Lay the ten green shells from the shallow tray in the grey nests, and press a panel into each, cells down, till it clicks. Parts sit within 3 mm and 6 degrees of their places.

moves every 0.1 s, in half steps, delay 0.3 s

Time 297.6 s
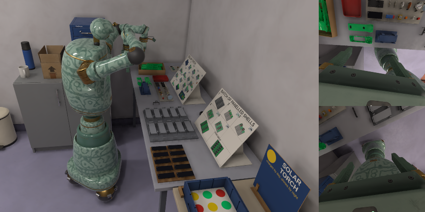C531 R460648616499600500502500400110e478601546 L478660711499600500503500400110e421616754

hold
B502502495
B506506484
L500500500 B511512468
R503500501 B516518453
B521523441
B524526432
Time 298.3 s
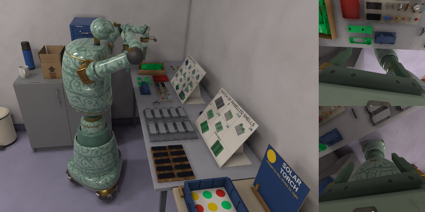C531 R461648615500600500499500400110e477601545 L482660710500600500500500400110e424616754

B526528427
B526528427
B525526431
B522523439
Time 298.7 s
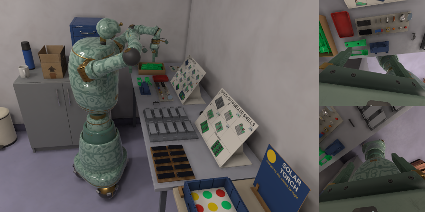C531 R468648612499600500482500402110e473601541 L506660702499600500482499402110e454616755

B517519451
L497498499 B512514466
B506507482
hold
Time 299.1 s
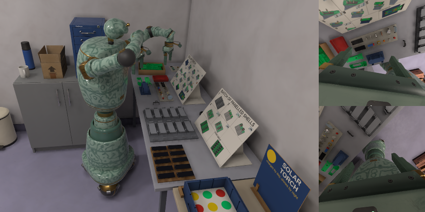C531 R476648607499600500464500407110e466601536 L530660688499600500464500407110e490616750

hold
hold
hold
hold
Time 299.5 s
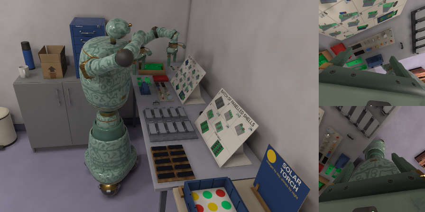C531 R477648606499600500459500409110e464601535 L535660684499600500459500409110e501616747

hold
R496500495 L492502512500498500460
R491500489500502500500 L488506529500496500460e487540521
R485500480500504500500 L482512549500494500460e476568532
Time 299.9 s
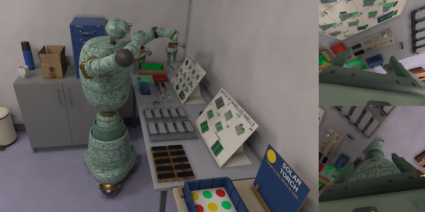C531 R477648606499600500459500409110e464601535 L535660684499600500460500409110e501616747

R481498471500506500500 L475518565500492500479
R480498467500506500500 L469522576500492500500
R477500466500506500500 L467522581502490499500
R476500464500506500500 L467524586502490499500
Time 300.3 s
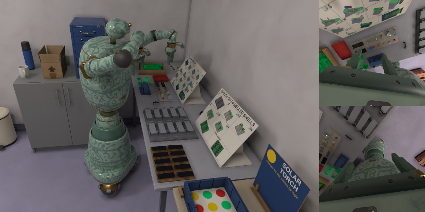C531 R475648603499600500458500409110e462602533 L532662691499600499462499407049e498623751

R472500453500508500500 L462526601503488501500
R463500442498510501500 L453530620503484503500e374522536
R454500432498512501500 L447530631503484501500e363520525
R453498429498512501500 L448532628503484501500e367514515
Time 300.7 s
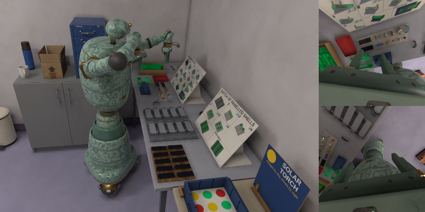C531 R471648596500600501454500411110e457603526 L526667708500600498468498405049e487643758

R453500424500512500500 L449532626503484501500e378506504
R453502420500514500500 L449532626504484500500e389506495
R450498417498514501500 L451530625504486500500e404500488
R448498418498514501500 L450532628503484501500e414496486
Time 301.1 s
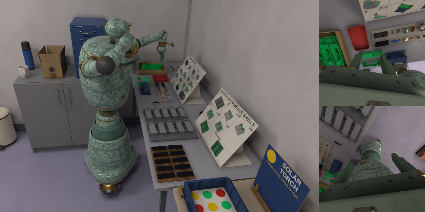C531 R461648582500600500446500416110e444605514 L516674734500600498480498402049e460647764

R449500420498514501500 L450534628502484499500e433494485
R451500419498514501500 L450532628502484499500e453508485
R451500421498514501500 L450532628502486499500
R453500424498512501500 L449534626502486499500e485526491
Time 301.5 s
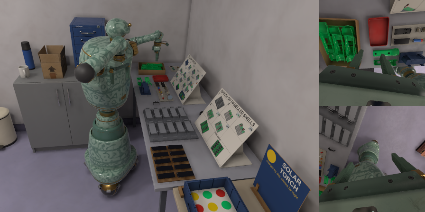C531 R451648565500600501438501421110e421611503 L506680760500600499491499400049e439648762

R455500430498512501500 L451538625503484501500
R459498433498512501500 L453542620503486501500
R465498439498510501500 L463552594503488501500
R469500448498508501500 L476558562503492501500e524554490
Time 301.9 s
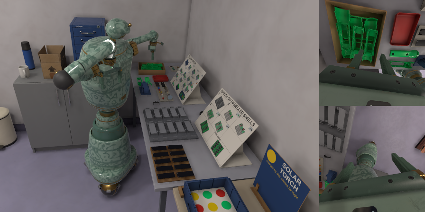C531 R441648549500600501431501427110e397620500 L496687786500600499501499400049e432652759

R473500457498508501500 L490550533
R478500464498508501500 L497538514
R485500474 L500522504
R490500482 L500510500
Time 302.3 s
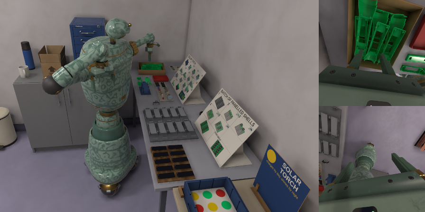C531 R434649537501600501426501432110e381628502 L489698803500600499509499400049e436659758

R496498491498502501500
hold
hold
hold
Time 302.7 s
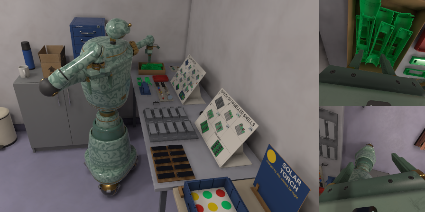C531 R431649532501600500424501434110e376632504 L489702804500600500509500400049e437664757

hold
R500500500500500500500 L502502488
L504504474498502501500
L505508461498504501500
L506508452498506501500
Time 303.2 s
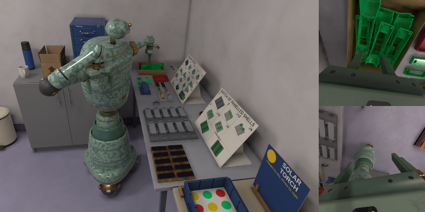C531 R431648532501600500424501435110e376632504 L489702804500600500509500400049e437664757

L508510447496506500500e481508491
L509512449496504500500e486506493
L509516450496504502500e488510492
L507520454496504502500
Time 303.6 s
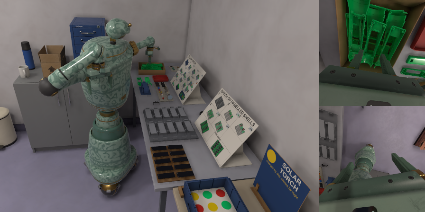C531 R431649532501600500424501435110e376632504 L490703797499600500506500400049e433664756

L505526470
L501528487
L499526498e497504497
L500518500500502500500e496496500
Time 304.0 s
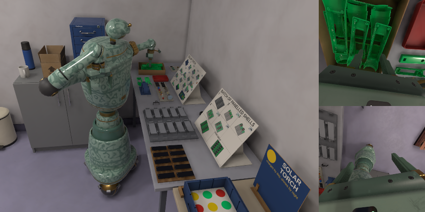C531 R431649532501600500424501435110e376632504 L492707786498600497503497400049e430666754

L500510500
hold
L498502501
hold
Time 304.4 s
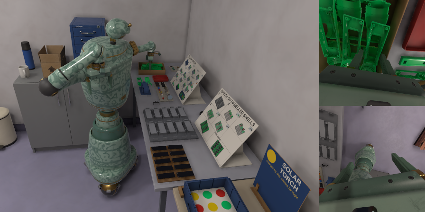C531 R431648532501600500424501435110e376632504 L492712784498600497503497400049e430668753

L500500500
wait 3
L500500500500500500488
hold
hold
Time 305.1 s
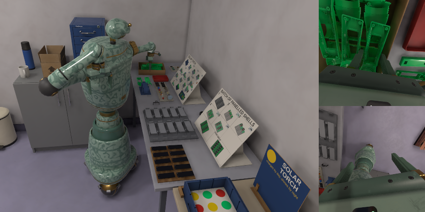C531 R431649532501600500424501435110e375632504 L492713784498600497502497400049e430668753

L500498500500500500493
L500496500
L500492500
L500480500500500500504
L501464502
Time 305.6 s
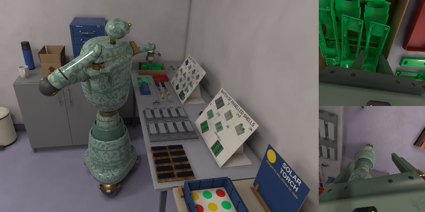C531 R431649532501600500424501435110e375632504 L492713784498600497502497400041e430668753

L504450490500508500500
L512444467499524498500e497466512
L525452435499546498500e501480508
L538472406499568498500e509496505
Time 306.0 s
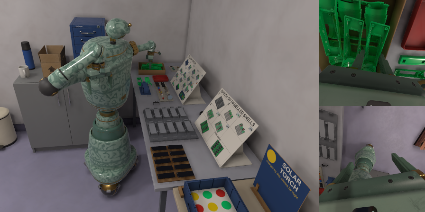C531 R431649532501600500424501435110e375632504 L492709785498600497502497400041e429664754

L543488386497580499500e518504506
L545496379497584499500e526500511
L546500377497586497500e535492516
L546500377497586497500e548494517
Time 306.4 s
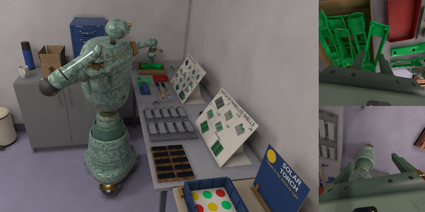C531 R431648532501600500424501435110e376632504 L497700772499600498472498404041e429660756

L546500377497586497500e565502516
L546500377499586498500e582506515
L546500377499586498500e597502513
L546498377498586496500e610494508
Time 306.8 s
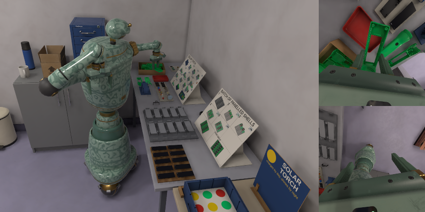C531 R431648532501600500424501435110e376632504 L506699747499600498422498437041e436659759

L546498377497586497500e621484503
L546498377497586499500e636454497
L546498378499584498500e647412488
L545496379498586496500e649388472
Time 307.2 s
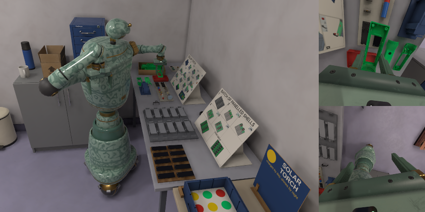C531 R431649532501600500424501435110e376632504 L515699722499600499400499493041e456659761

L543498376497586497500e646394445
L544498373495586498500e640418421
L544498373497586499500e625440404
L544498373497586499500e613456396
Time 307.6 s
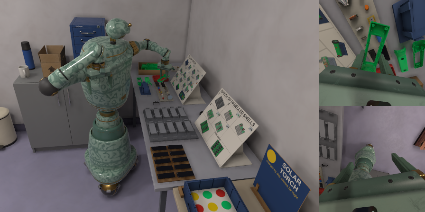C531 R431649532501600500424501435110e376632504 L523699697499600501414499552041e486642758

L542498374497586497500
L543498376497586497500
L543498376497586499500
L543498376499584498500
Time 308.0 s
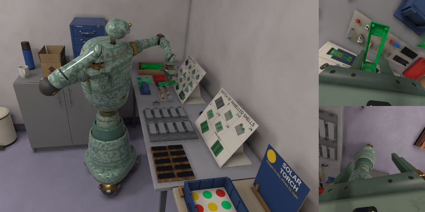C531 R431648532501600500424501435110e375632504 L532699671498600501460499592041e514628739

L543496376499586498500
L542496374497586499500
L541498376497586499500
L541498376498586496500
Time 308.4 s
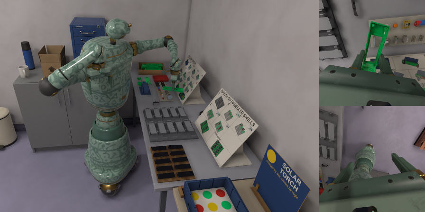C531 R431649532501600500424501435110e376632504 L540699646499600501520499598041e528626714

L543500376498586496500e504526375
L541506376499584498500
L536522394499572498500
L525544426499552498500
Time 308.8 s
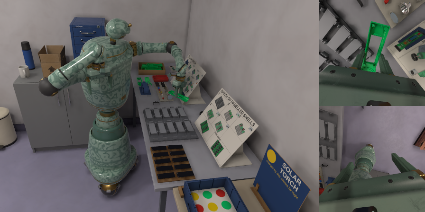C531 R431649532501600500424501435110e376632504 L549699620499600501573500568041e534631689

L517552458497530497500
L508546484497514497500
L505528496
L503514501
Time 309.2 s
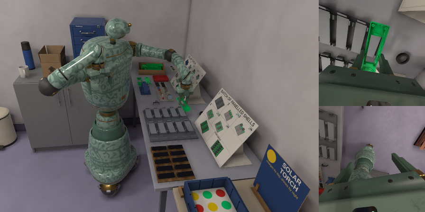C531 R431649532501600500424501435110e375632504 L555704599499600502597501525041e531639665

hold
hold
hold
hold
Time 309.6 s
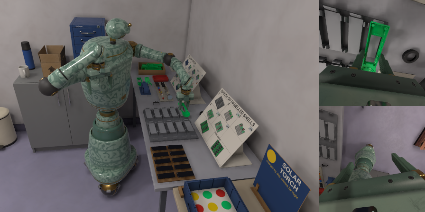C531 R431649532501600500424501435110e375632504 L556711596500600500598500518041e530644663

hold
L499510503
L498520505499498498500
L500524504
L499522503
L498518501
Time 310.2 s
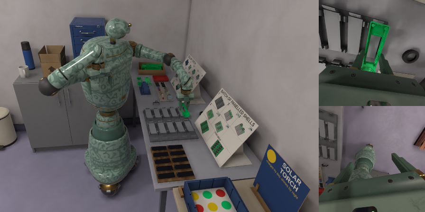C531 R431649532501600500424501435110e375632504 L556712597500600500598500518041e530644663

L500514500
L500508500
L500504500
hold
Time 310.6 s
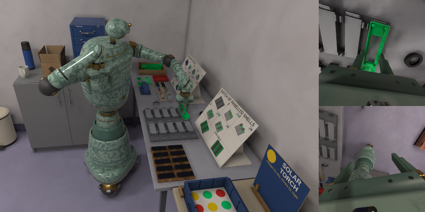C531 R431649532501600500424501435110e375632504 L556717597501600500598499519041e530647663

hold
L500500500500500500510
L500500500500500500508
hold
L498500501
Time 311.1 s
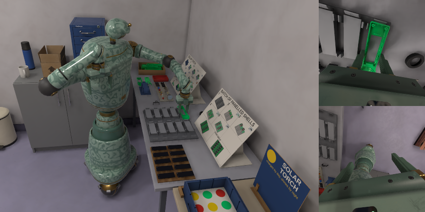C531 R431649532501600500424501435110e375632504 L556718597501600500598499519041e529648663

L498498501
L498488501
L500474500e504480505
L501456502e507468506
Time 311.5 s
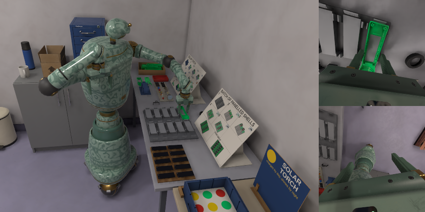C531 R431649532501600500424501435110e375632504 L556718597501600500598499519049e529648663

L498442505500498500500
L493430520500488500500
L485428541498474501500
L474448578498450501500
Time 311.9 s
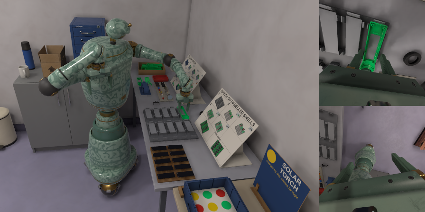C531 R431649532501600500424501435110e375632504 L556713597501600500598499519049e530644664

L466474610499430503500e512454616
L460492627501420502500
L459496628501418502500
L457500629500416504500
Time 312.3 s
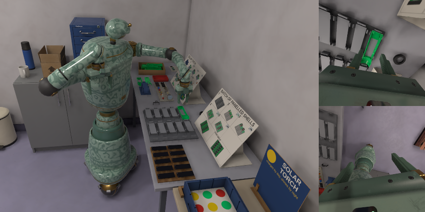C531 R431649532501600500424501435110e375632504 L554700606502600499593499538049e533635675

L457500629500416504500
L457502629502416504500
L457502629502416504500
L457502629501416502500
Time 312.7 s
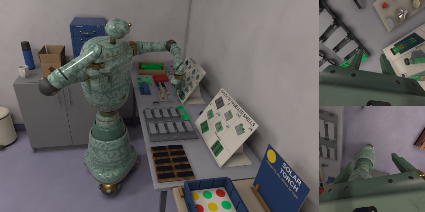C531 R431649532501600500424501435110e375632504 L546699631501600499557500582049e532628702

L455500630501416502500
L455500630501416502500
L454502628502418504500
L454502628502418504500
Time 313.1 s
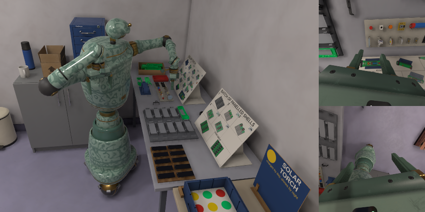C531 R431649532501600500424501435110e375632504 L537699658501600498500502600049e522627728

L452502629502416504500
L452500629503416503500e354566570
L452502629503416503500e350566550
L451502627503416501500e346554532
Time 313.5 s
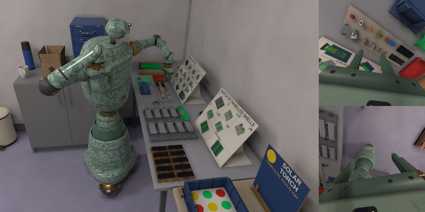C531 R431649532501600500424501435110e375632504 L528699684500600498445502583049e500634751

L450502628503416503500e351538517
L450500628503418503500e364522503
L452500629503416503500e376512494
L450500629503416503500e391502488
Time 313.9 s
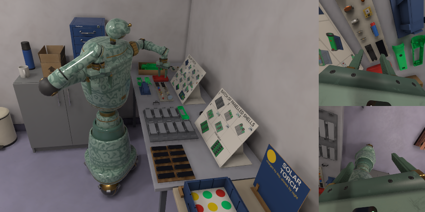C531 R431648532501600500424501435110e375632504 L519699710500600498407501537049e468647763

L450500628503416503500e405498481
L450500628503416501500e420494480
L448500628503416501500e433490480
L448500628501416502500e447488483
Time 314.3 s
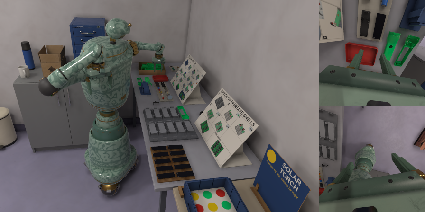C531 R431649532501600500424501435110e375632504 L509699736499600499402499479049e442651762

L447500627501416502500e462484488
L447500627503418503500e477488492
L448500624503420503500e488488497
L454504608503430501500e496490500
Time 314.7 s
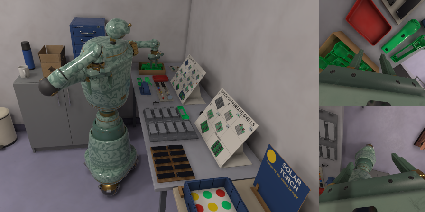C531 R431649532501600500424501435110e375632504 L499699762499600498431498427049e427649758

L465510586504442500500e501494502
L477516558504462500500e505504502
L486520534503478501500e504510500
L494516516503490501500e504510500
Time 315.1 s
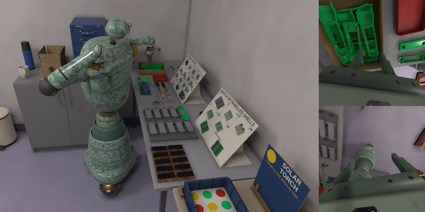C531 R431648532501600500424501435110e375632504 L489699786499600498480498402049e424647757

hold
L499502503
L498500501500500500500
hold
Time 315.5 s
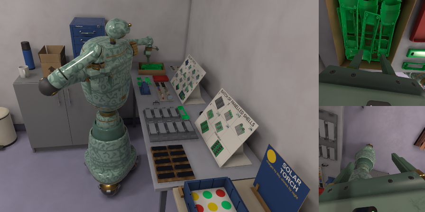C531 R431649532501600500424501435110e375632504 L486703794499600499499499400049e425648757

hold
L509504501500500500465
L517512499
L523522499503500501500
L522530500
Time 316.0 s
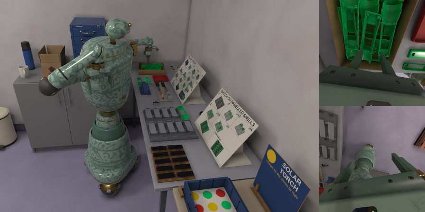C531 R431649532501600500424501435110e375632504 L486703795498600499499499400049e425649757

L513530499
L502526499e505522496
L498520501
L500514500
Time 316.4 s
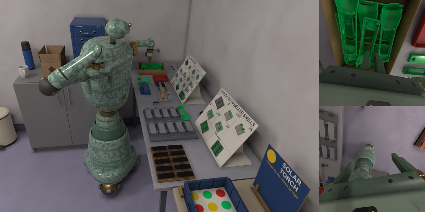C531 R431649532501600500424501435110e375632504 L490708794498600500499500400014e428650758

L500508500
L500504500
hold
hold
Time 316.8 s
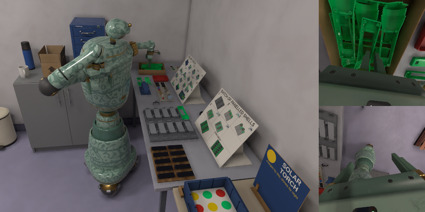C531 R431648532501600500424501435110e375632504 L491712794498600500499500400014e429654758

hold
L500500500500500500486
hold
hold
hold
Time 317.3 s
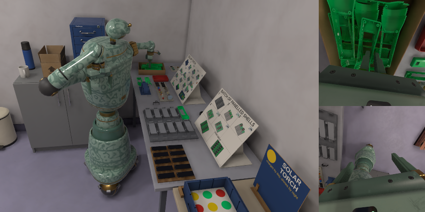C531 R431649532501600500424501435110e375632504 L491713794498600500499500400014e429654758

L500496500
L500492500
L500480500
L500464500
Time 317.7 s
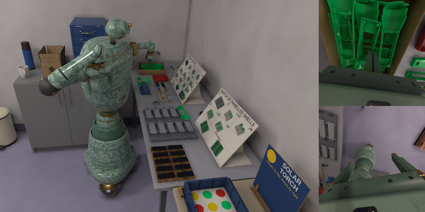C531 R431649532501600500424501435110e375632504 L491713794498600501499501400001e429654758

L505450487500508500500e495472504
L514444461500524500500e492476501
L525454431498546501500e494484500
L537474402498566501500e498492501
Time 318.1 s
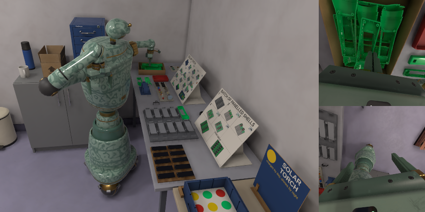C531 R431649532501600500424501435110e375632504 L491707794498600501499501400001e429651758

L544490384498578501500e508502503
L547498374496584502500e518510506
L546500372496584500500e530508509
L546500372496584500500e542508513
